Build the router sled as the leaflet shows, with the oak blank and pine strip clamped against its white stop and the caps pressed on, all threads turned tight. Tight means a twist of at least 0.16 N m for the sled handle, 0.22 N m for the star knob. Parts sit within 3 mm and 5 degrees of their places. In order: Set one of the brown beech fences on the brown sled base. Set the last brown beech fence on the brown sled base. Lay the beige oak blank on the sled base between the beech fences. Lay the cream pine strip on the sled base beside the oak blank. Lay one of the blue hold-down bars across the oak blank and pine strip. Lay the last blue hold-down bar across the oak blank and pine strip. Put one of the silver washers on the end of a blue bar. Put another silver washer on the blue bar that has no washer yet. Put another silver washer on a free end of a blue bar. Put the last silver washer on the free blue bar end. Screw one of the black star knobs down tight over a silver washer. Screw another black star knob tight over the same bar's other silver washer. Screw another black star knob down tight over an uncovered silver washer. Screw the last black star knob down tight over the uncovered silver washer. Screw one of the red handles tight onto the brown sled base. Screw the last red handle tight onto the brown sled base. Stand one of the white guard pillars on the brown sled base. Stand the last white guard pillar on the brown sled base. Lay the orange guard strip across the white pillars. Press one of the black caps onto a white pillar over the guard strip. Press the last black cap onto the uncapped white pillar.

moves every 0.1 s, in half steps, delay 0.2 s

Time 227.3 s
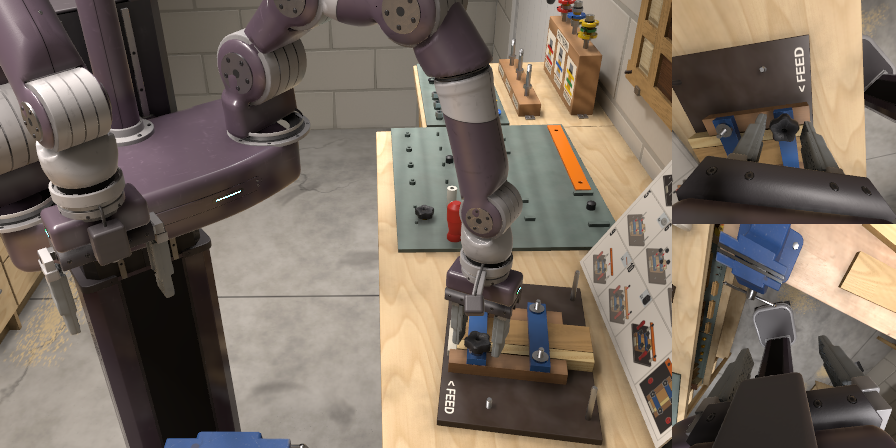C533 R434621398499600501416500445094e401514433 L543678440499600500405499531049e522557456

L498498501500406500500
L498498501500428500500
L498498501500460500500
L498498501500488500460
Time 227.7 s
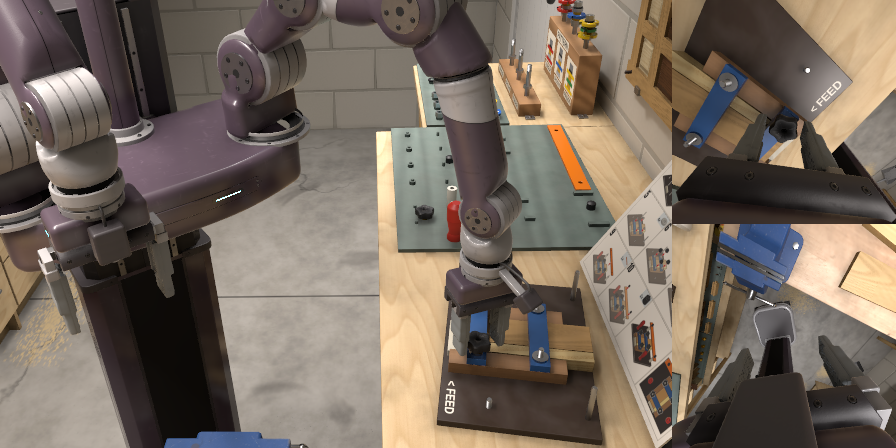C533 R434621398499600501416500445094e401514433 L543678440499600500410499457049e522557456

L498498501500498500460
L498498501500500500460
L498498501500502500490
L498498501500502500490
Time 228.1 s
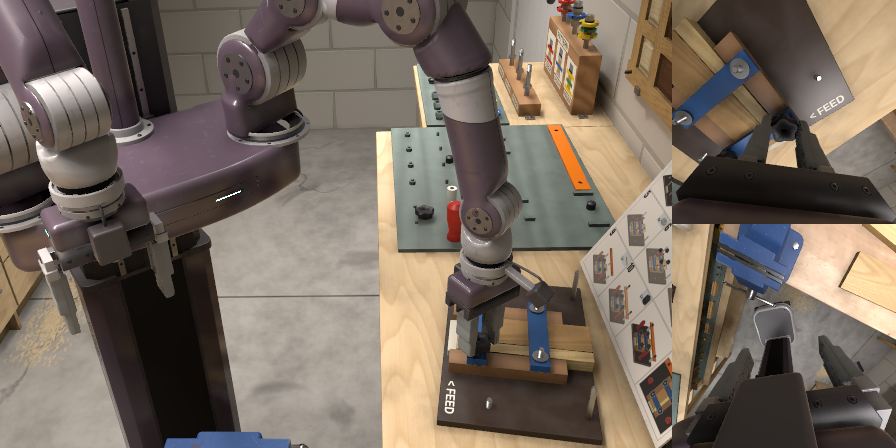C533 R434621398499600501416500445094e401514433 L543678440499600500415499447035e522557456

L498498501500500500490
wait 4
L498498501500528500500
L498500501499560498500
L498500501499586498500
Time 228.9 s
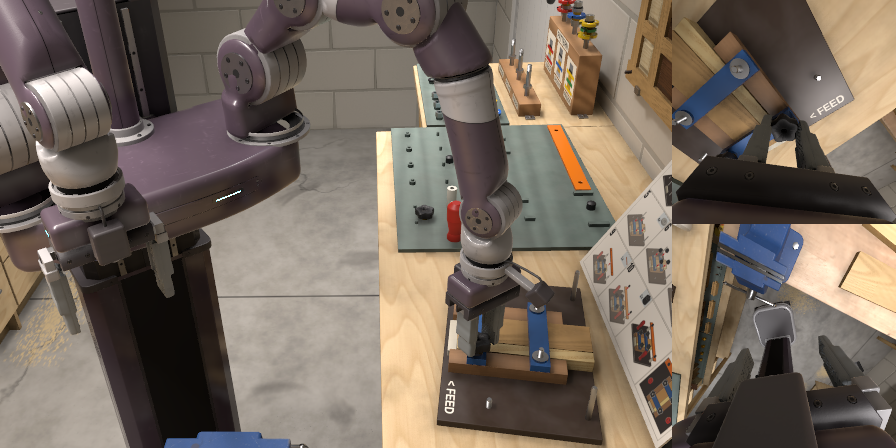C533 R434621398499600501416500445094e401514433 L543678440499600501414499450035e522557456

L498500501500604500500
L498500501500612500500
L498500501500612500500
L498500501500612500500
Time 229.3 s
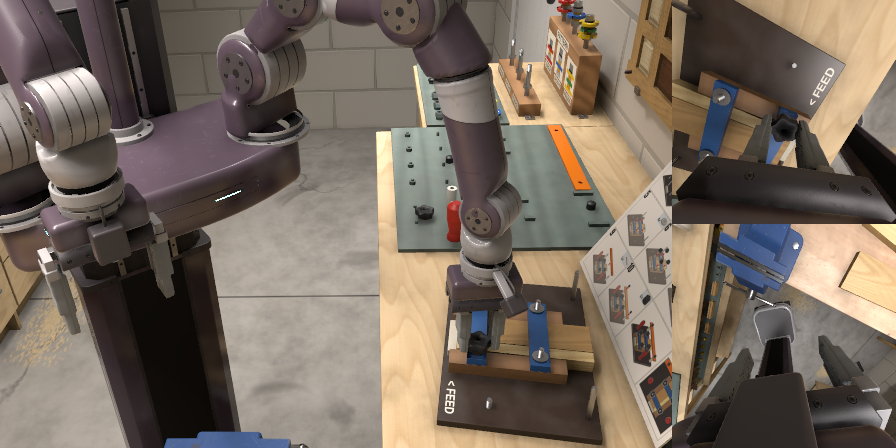C533 R434621398499600501416500445094e401514433 L543679440499600501401499516035e522557456

L498500501500614500500
L498500501500614500500
L500500500500614500500
L500500500500614500500
